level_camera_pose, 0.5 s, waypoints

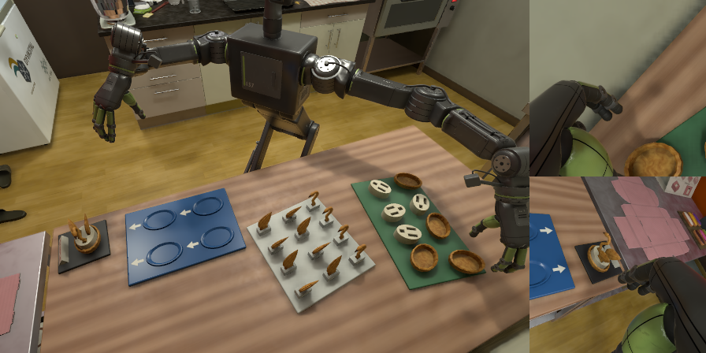R -378 478 630, 0 100 0, -47 0 -88, 96, tips 15 -12 123, 21 106 124, 4 106 125, -13 107 122, -28 104 102. L 553 612 332, -1 100 0, -13 0 99, 77, tips 15 -1 125, 24 -93 126, 6 -93 125, -10 -40 66, -21 -39 59. Base. Camera 728, 1 73 68, 100 -2 0
R406620408500600500453500412096t500500500i500500500m500500500r500500500l500500500 L638653333499600500487500599077t500500500i500500500m500500500r500500500l500500500 B500500500

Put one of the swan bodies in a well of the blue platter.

R405620408 L638656333500600499487501599077m500499500l499500500
